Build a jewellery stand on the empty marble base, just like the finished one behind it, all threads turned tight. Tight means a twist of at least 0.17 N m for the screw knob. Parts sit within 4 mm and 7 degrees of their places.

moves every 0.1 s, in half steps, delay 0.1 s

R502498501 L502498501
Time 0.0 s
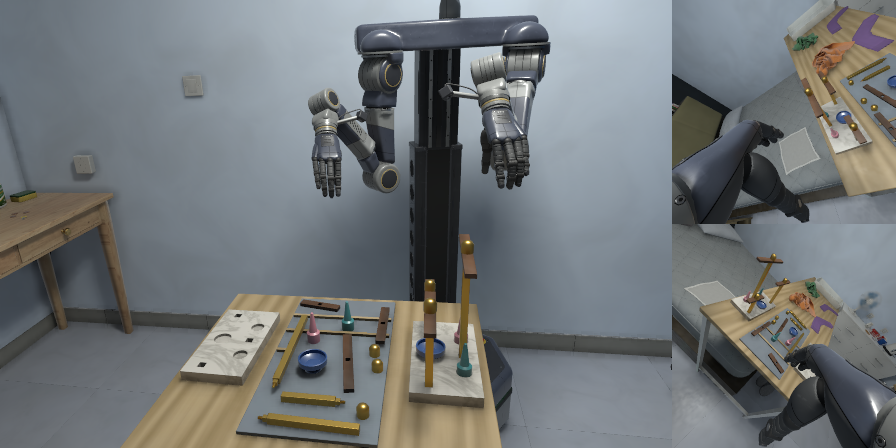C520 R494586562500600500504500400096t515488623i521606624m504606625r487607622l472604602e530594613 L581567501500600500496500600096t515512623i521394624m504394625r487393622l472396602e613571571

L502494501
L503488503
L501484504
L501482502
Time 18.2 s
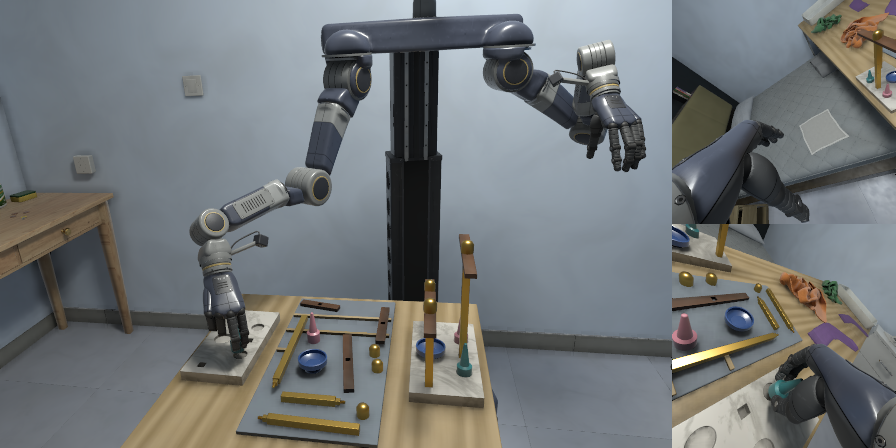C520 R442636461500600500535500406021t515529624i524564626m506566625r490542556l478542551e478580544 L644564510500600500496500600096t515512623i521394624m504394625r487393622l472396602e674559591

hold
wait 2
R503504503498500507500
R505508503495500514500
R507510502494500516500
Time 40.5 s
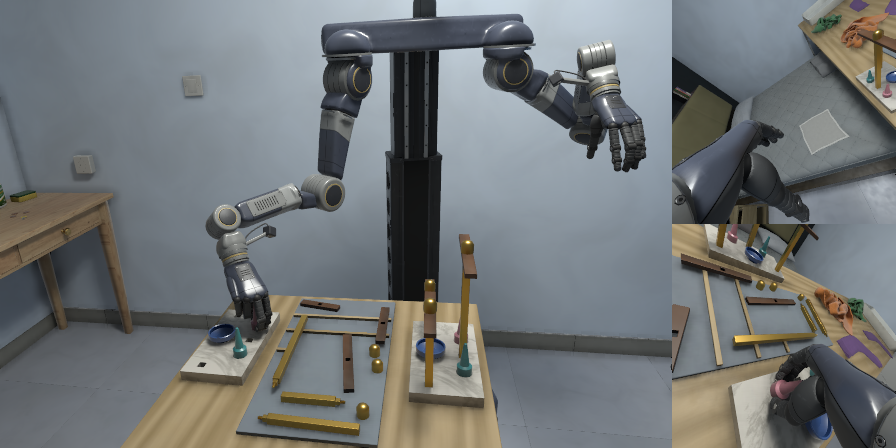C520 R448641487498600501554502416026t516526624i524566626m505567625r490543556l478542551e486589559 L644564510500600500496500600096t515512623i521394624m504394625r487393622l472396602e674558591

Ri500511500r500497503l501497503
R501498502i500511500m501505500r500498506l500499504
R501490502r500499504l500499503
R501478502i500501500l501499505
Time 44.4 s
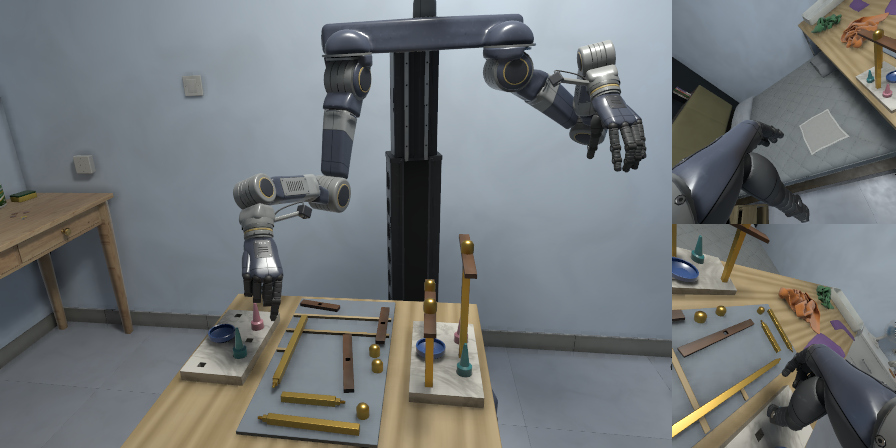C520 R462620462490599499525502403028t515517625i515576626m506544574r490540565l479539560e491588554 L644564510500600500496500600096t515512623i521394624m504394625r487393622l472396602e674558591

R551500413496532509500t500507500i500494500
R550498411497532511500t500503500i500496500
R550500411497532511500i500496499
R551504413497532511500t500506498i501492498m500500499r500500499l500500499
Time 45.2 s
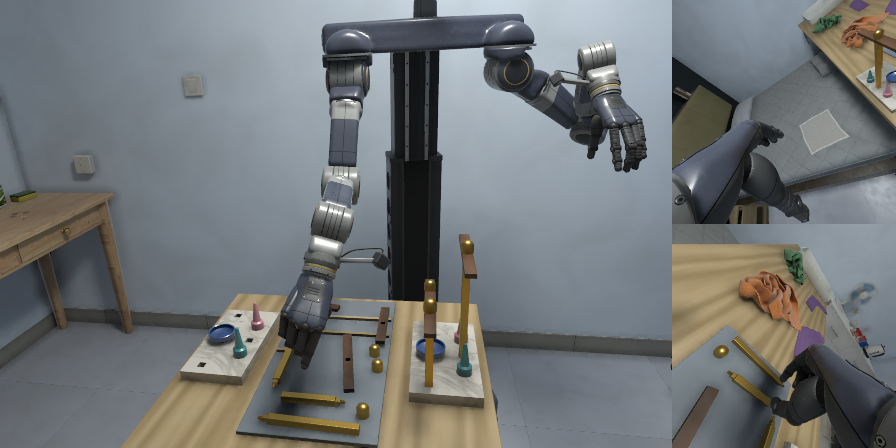C520 R481627428477597504482500402014t515526624i516567625m506543574r490540566l479540559e498576530 L644564510500600500495500600096t515512623i521394624m504394625r487393622l472396602e674559591

R496536501498502501500
R497518503
hold
hold
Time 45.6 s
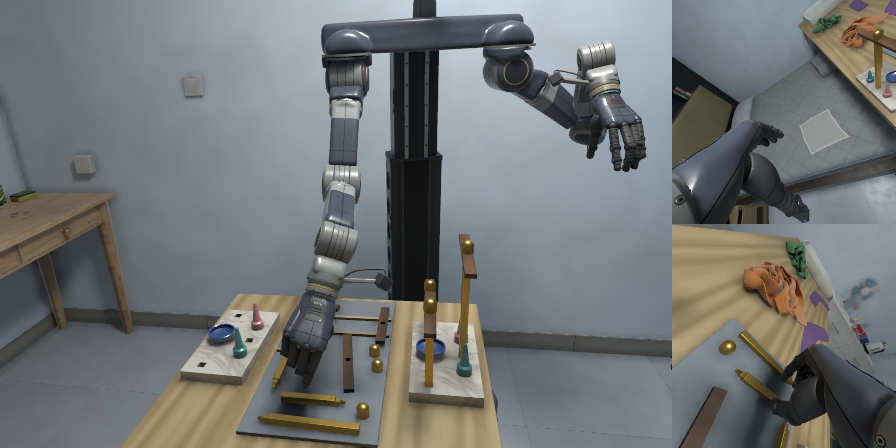C520 R481634428476597504481500402015t515526625i516567626m506543575r490540566l478539560e499576529 L644564511500600500495500600096t515512623i521394624m504394625r487393622l472396602e674559591

hold
R499498502
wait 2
R499514502
R499528502
R501542502
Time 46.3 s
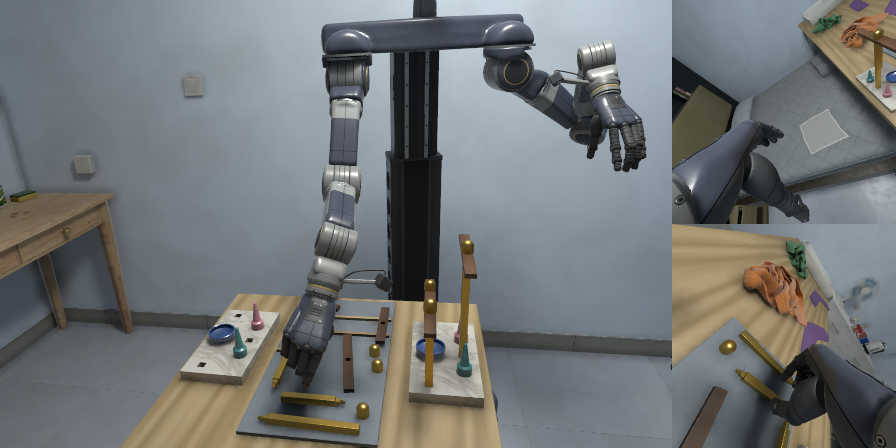C520 R481636428476597505481500402015t515526625i516567626m506543575r490540566l478539560e499575529 L644564511500600500496500600096t515512623i521394624m504394625r487393622l472396602e674559591

R501548502
R499536502
R498518501
R501506502
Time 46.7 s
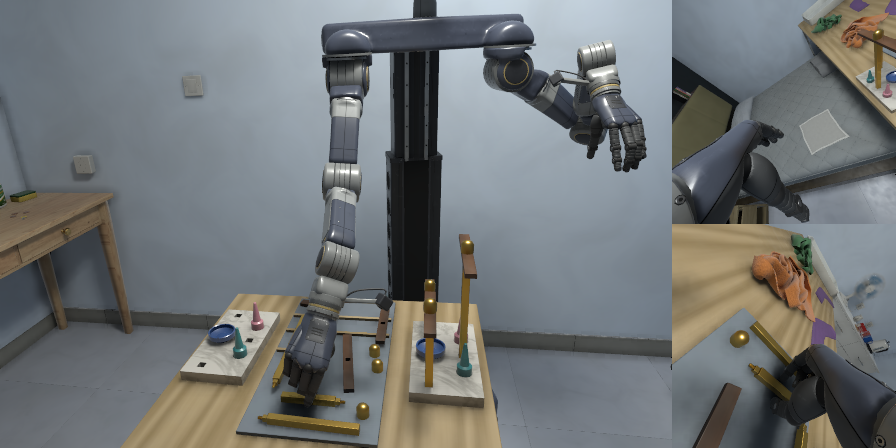C520 R481644428476597505481500402015t515526625i516567626m506543575r490540566l478539560e499574527 L644564510500600500496500600096t515512623i521394624m504394625r487393622l472396602e674559591

hold
hold
Ri499500500
Rt500505500i500495500
Rt500506500
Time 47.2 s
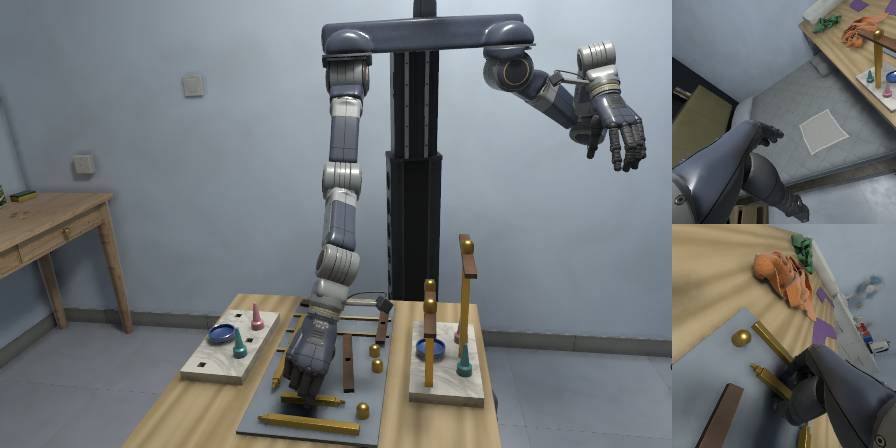C520 R481645427476597504481500402014t515526625i515567626m506543575r490540566l478539560e499573526 L644564510500600500496500600096t515512623i521394624m504394625r487393622l472396602e674559591

Rt500506500i500494500
Rt500505500i500493500
Rt500505500i500493500
Rt500505500i501492500
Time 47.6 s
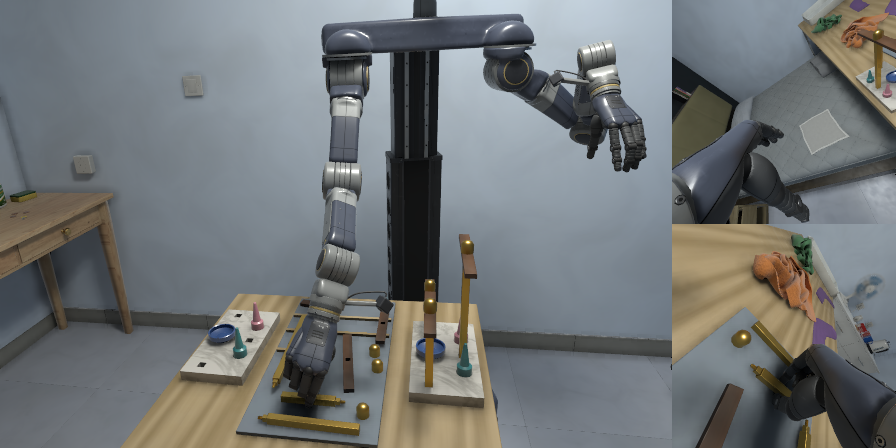C520 R481645427476597504481499402005t515533625i515561626m506543575r490540566l478539560e499573526 L644564510500600500496500600096t515512623i521394624m504394625r487393622l472396602e674559591

Rt500501500i501495499
Rt501506498i502491497m500500499r500500499l501500499
Rt501511496i502488495m500500497r500500497l501500497
Rt501515495i502486495
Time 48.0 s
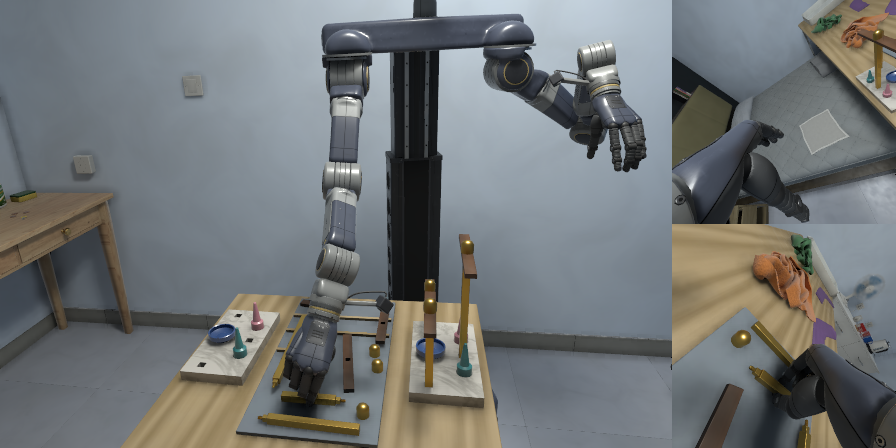C520 R481645427476597504481499402002t515534625i516558626m506544573r490540565l479539559e499573527 L644564510500600500496500600096t515512623i521394624m504394625r487393622l472396602e674559591

Rm500500497r500500497l501500497
R499494504i503486495m500500497r500500497l501500497
R499488502t502514496m500500497
R498478501t502510497i502489496m500500497r500500497l500500498
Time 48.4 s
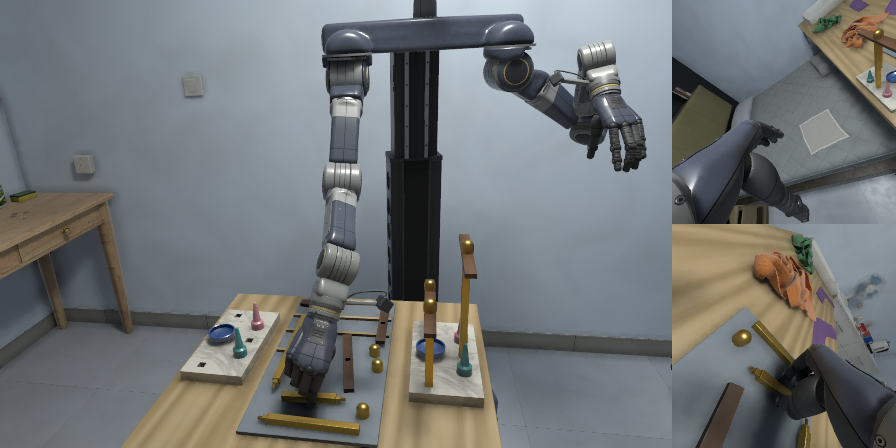C520 R481644428476597505481500402002t515534624i517558626m506544570r491540562l480539555e499574527 L644564510500600500496500600096t515512623i521394624m504394625r487393622l472396602e674559591

R499474502t501507498i500493498m500500497l500500498
R499478502t501507498m500500497r499501498l500501498
R498482501t501509497i500491497m500500497l500501499
R498488501t501510497i501489496m500501498r499501499l500501499
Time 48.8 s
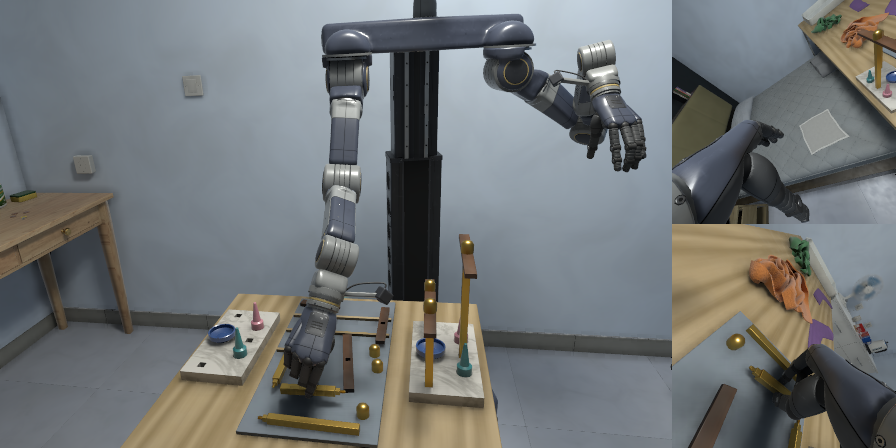C520 R481640428476597504481500402002t515534625i516559626m506544566r490540559l479540553e499575528 L644564511500600500496500600096t515512623i521394624m504394625r487393622l472396602e674559591

Rt502511497i502488496m500501498r500501498l500501499
Rt502513496i502487496m500501498
Rt502514496r500501498l500501499
R499496502t502515495i503486495r500501499l500501499
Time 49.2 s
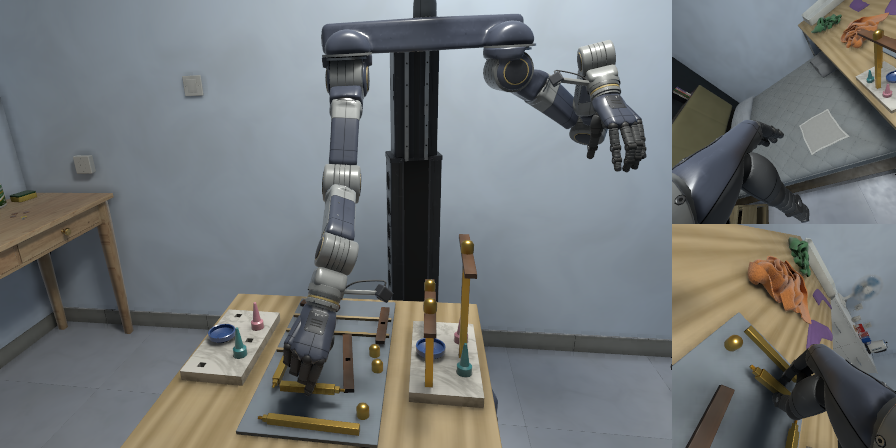C520 R481639428476597504481500402002t515534624i516558626m506545563r490542557l478541552e499575528 L644564510500600500496500600096t515512623i521394624m504394625r487393622l472396602e674559591

R499490502r500501499
R499482504r500501499
R501478504t502514496
R501480502
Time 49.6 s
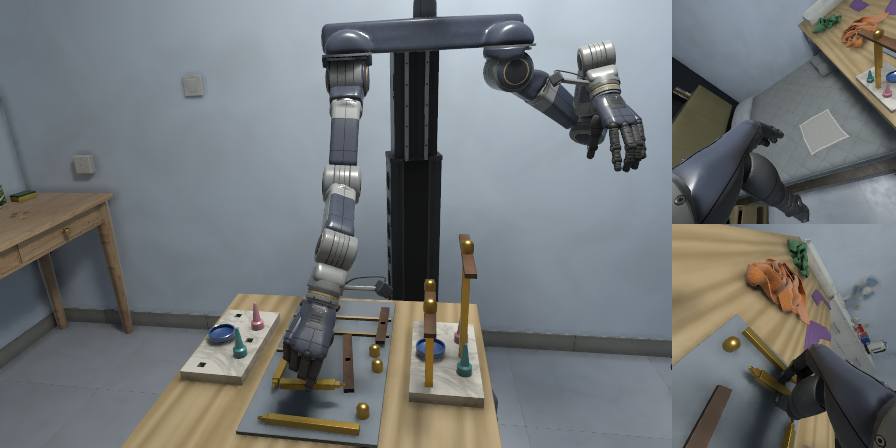C520 R481637428476597504481500402002t515535624i517558626m506545563r490543556l478542551e499575529 L644564510500600500496500600096t515512623i521394624m504394625r487393622l472396602e674559591

R499488502
hold
hold
hold
B500498496
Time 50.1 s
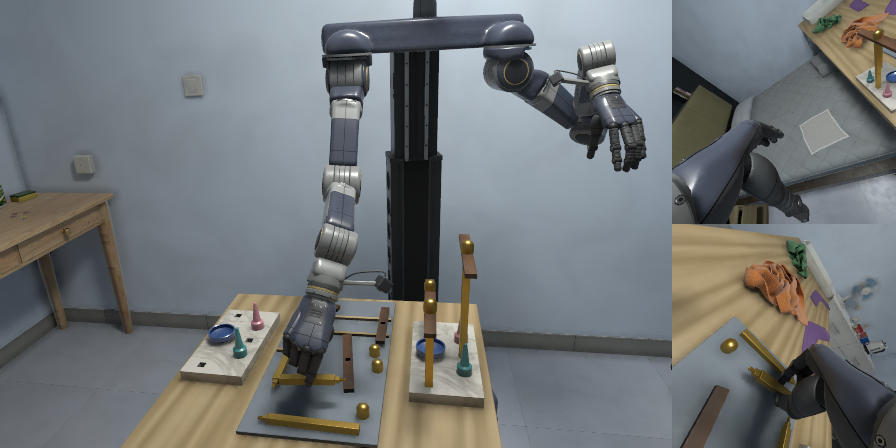C520 R481635428476597504481500402002t515534625i517558626m506545563r490543556l478542551e499576529 L644564510500600500496500600096t515512623i521394624m504394625r487393622l472396602e674559591

B500491484
R498498501 B499480468
B498471453
Rt503512496i501488495m500500499 B498465442
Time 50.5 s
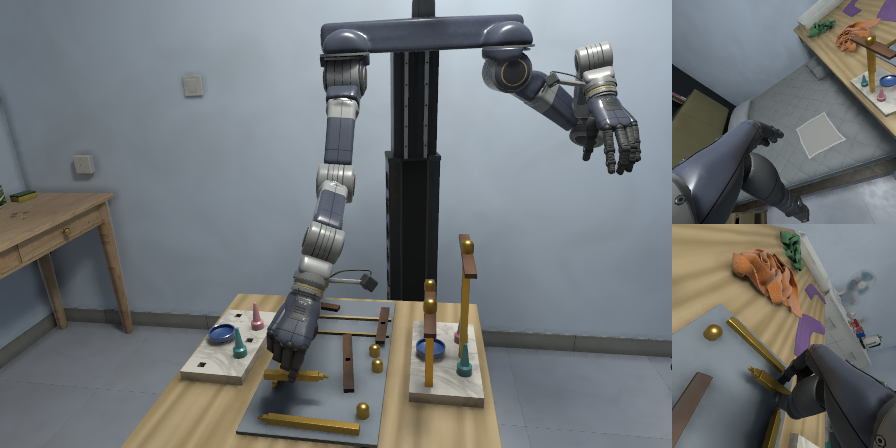C520 R465634433476597506474499403002t515534625i517558626m506545563r490543556l478542551e485575535 L633564505499600500502500600096t515512623i521394624m504394625r487393622l472396602e665558581

Rt503508497i500492497 B497461436
Rt502507498i499493498m500499501r500500501l500499501 B497460434
Rm500499502r500500502 B497462437
Rm500499503 B497467444
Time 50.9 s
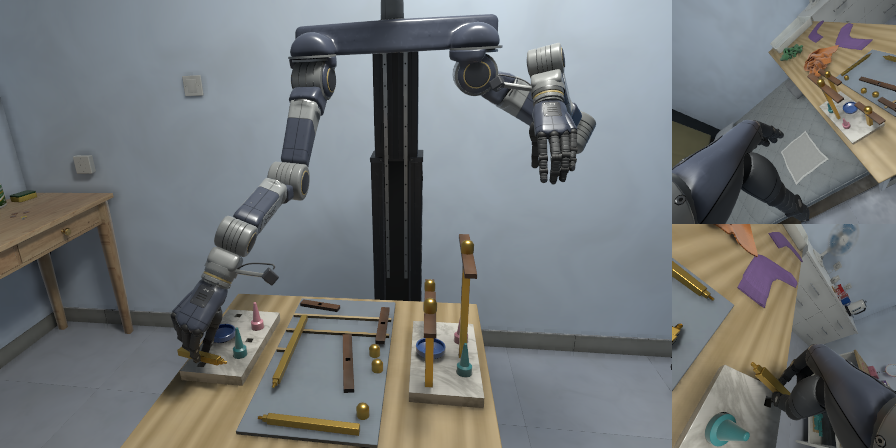C520 R420635453478597510458500409003t517534624i516559626m506545563r490543556l478542551e463576547 L598564494501600500520500598096t515512623i521394624m504394625r487393622l472396602e648558565

Rt500507498l501500501 B498473455
B499482469
B500492486
B501495491
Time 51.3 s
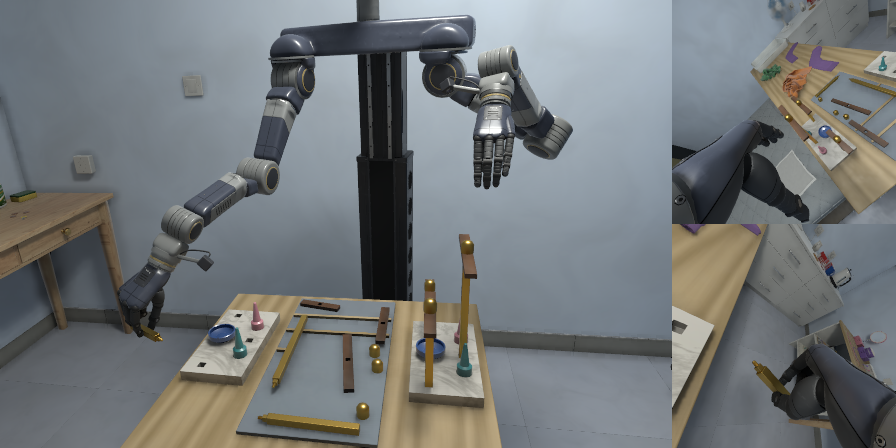C520 R387635476480597513445500417002t517534624i516559626m506544566r490543558l479541553e443576563 L569563491501600500534500594096t515512623i521394624m504394625r487393622l472396602e629558553

B504490481
B508480464
B510471450
B511465440
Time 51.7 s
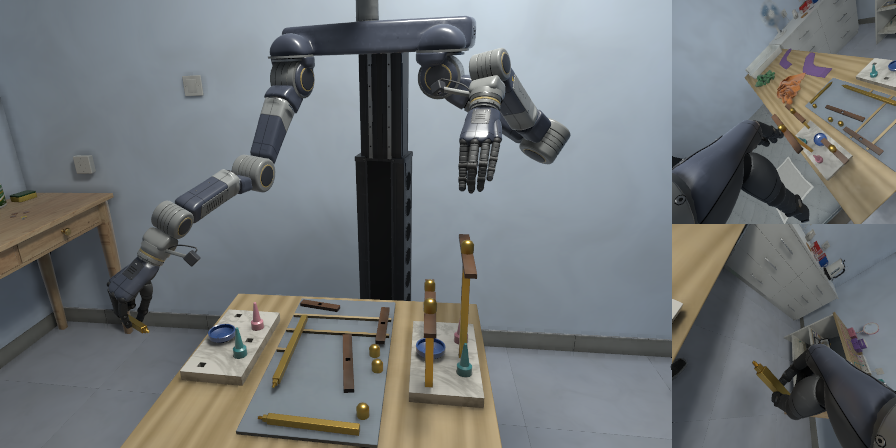C520 R378633483479597514440499420002t517534624i516559626m506544566r490543558l479541553e436575567 L561564487499600500539500592096t515512623i521394624m504394625r487393622l472396602e621559547

B512462434
B512462434
B511465438
B510471446
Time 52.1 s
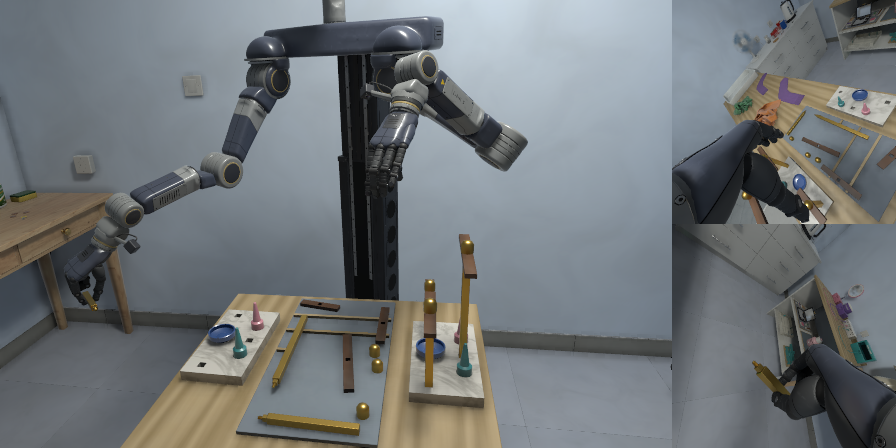C520 R337635516484597518425500433002t517534624i516559626m506544566r490543558l479541553e413576587 L517564485501600500557500582096t515512623i521394624m504394625r487393622l472396602e591558531

Rt499507498i501492497r500499501 B508478458
B505485473
hold
hold
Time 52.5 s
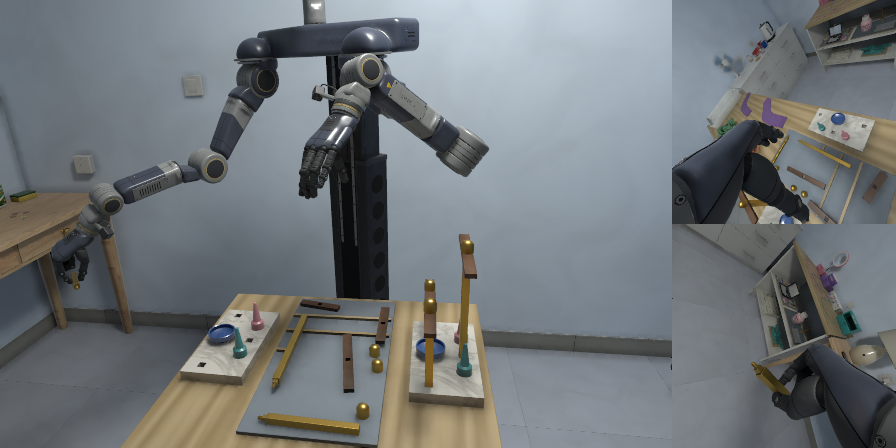C520 R315635544487597520417500444002t516534624i516559626m506544566r490542559l479541553e400576603 L489564488501600500567500574096t515512623i521394624m504394625r487393622l472396602e568558523

hold
hold
hold
hold
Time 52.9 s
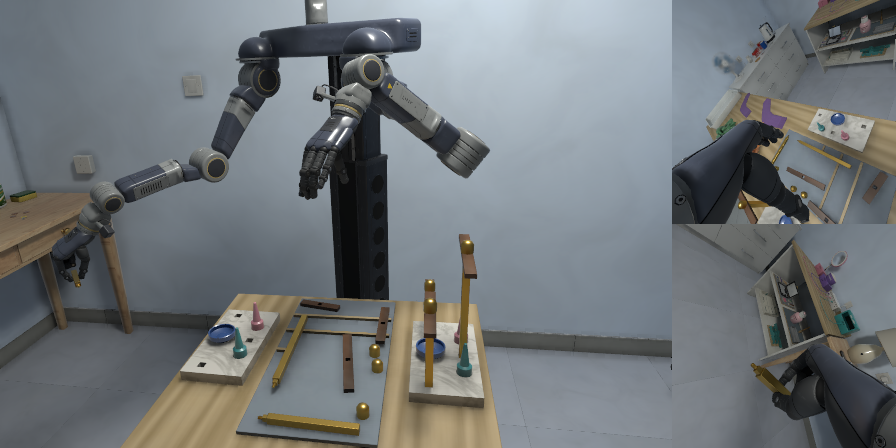C520 R317634542486597520417499444002t516534624i516559626m506544566r490542559l479541553e401576602 L491564487500600500567500574096t515512623i521394624m504394625r487393622l472396602e569559523

hold
hold
hold
hold
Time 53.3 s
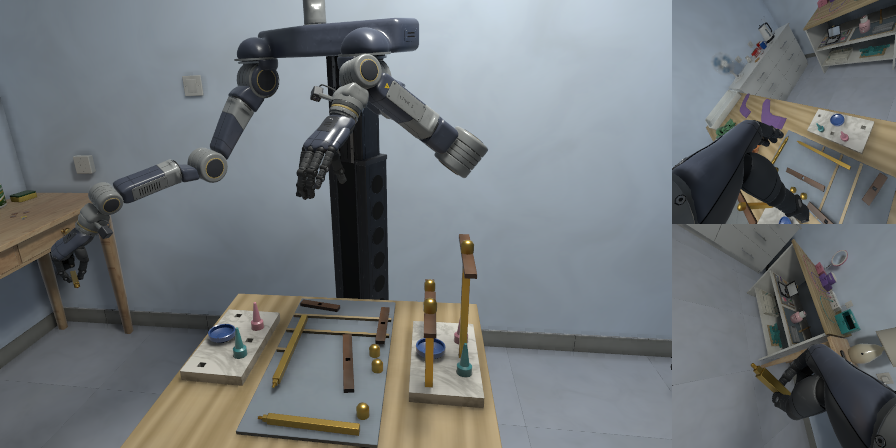C520 R316635543486597520417500444002t516534624i516559626m506544566r490542559l479541553e401576602 L490564487500600500567500574096t515512623i521394624m504394625r487393622l472396602e569559523

R504496501502496501500
R508494500507492502500
R515490496513486503500
R521486494520478505500
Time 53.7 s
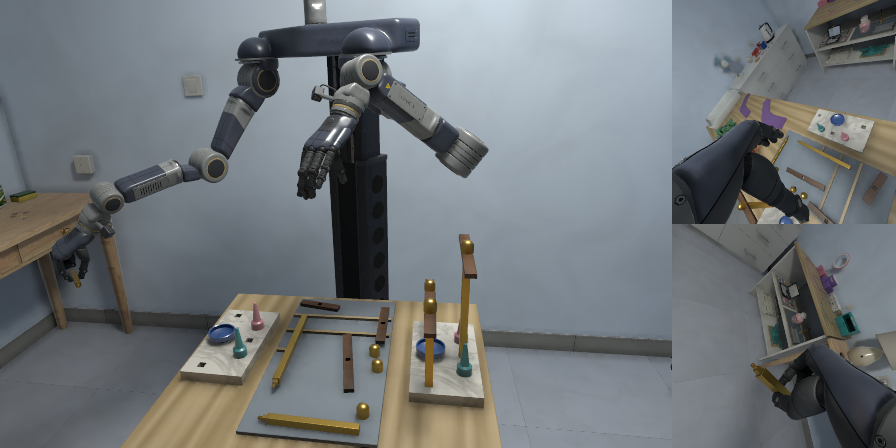C520 R317634543485596522419500442002t515534624i516559626m506544566r490542559l479541553e401576602 L490564487500600500567500574096t515512623i521394624m504394625r487393622l472396602e569559523

R525482493522474506500
R527480493522474506500
R527480493524474506500
R525480493524474506500
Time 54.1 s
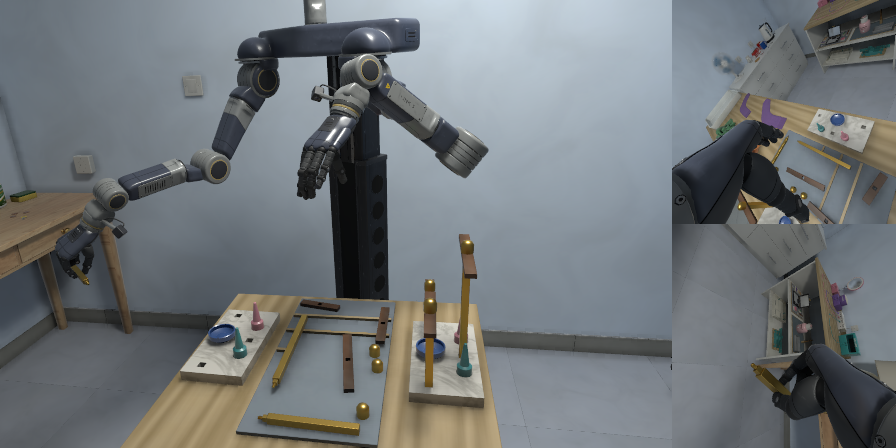C520 R322631541476591534431508428002t515534624i516559626m506544566r490542559l479541553e403577602 L490564487500600500567500574096t515512623i521394624m504394625r487393622l472396602e569559523

R525482493524472506500t500508498i502491498r500500499
R526486495524472506500t500510497i502489497m500500499
R526490495522474506500t500511497i502488496m500501498r499501498l500500499
R523492494522474506500t500507498i501492497
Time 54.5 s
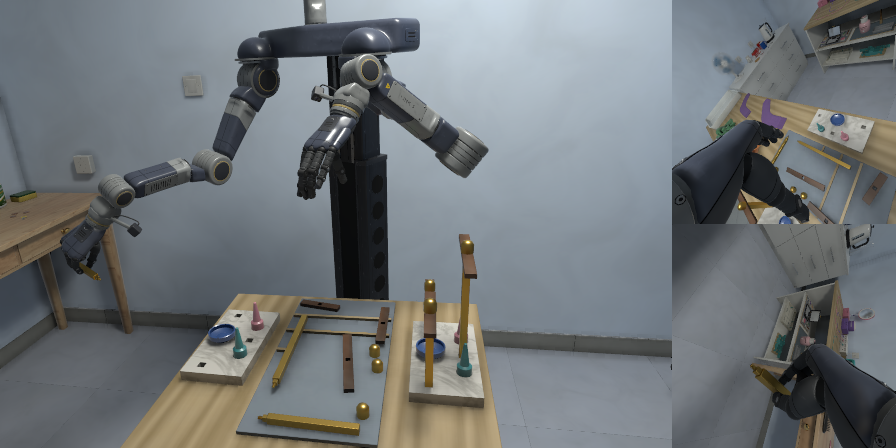C520 R327627539463582544447520418002t515534624i516559626m506544566r490542558l479541553e404578602 L490564487500600500567500574096t515512623i521394624m504394625r487393622l472396602e569559523

R523496494525474508500i501492498m500501500
R523498494525474508500i501493498m500499501r500500501l500500501
R523500494524472506500
R523498494522472506500
